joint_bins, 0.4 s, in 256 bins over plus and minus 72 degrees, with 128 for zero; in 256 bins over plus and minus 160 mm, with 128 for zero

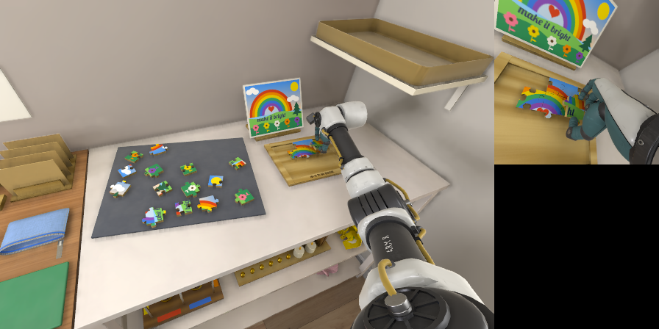R joints 38 52 57 36 -63 10, 506 -695 39, 0 0 -100, 83 -56 0, 25, tips 16 20 107, 16 75 108, 6 45 63, -10 43 56, -22 41 51. Torso joints 275. Base. Head -35 38. Camera 110 -58 579, 58 -45 -68, -58 -82 5

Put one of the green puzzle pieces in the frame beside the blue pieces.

133 125 121 125 129 124 29 128 128 128 128 128 128 128 128 128 128 128 128 128 128 128 128 102 139 128 128 128
